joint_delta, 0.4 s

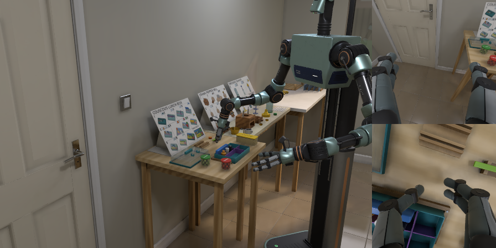R joints -4 25 90 17 -75 121, 440 -413 913, 19 -12 -97, -50 -86 1, 35, tips 0 -27 146, 12 26 147, -12 26 147. L joints -6 36 88 105 -39 9, 559 312 1082, 75 -58 -32, -62 -78 -4, 126, tips 0 75 145, 12 -74 147, -12 -74 147. Torso joints 934. Base. Camera 1244 1481 1661, -29 -91 -30, -95 30 -1

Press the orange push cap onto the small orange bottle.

R534630358644548457501t500500500i500500500m500500500 L501500499500500500500 B500500500
